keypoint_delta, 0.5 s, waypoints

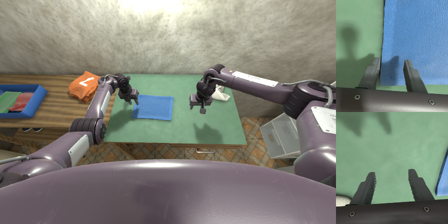R 173 646 400, 0 99 12, -100 0 1, 52. L -232 709 475, 10 99 -1, 99 -10 -9, 38. Base. Head 0 60. Camera 778, 0 87 50, 100 0 0

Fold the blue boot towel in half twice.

R500500500 L496550500503499500503500499 B500500500 E500500
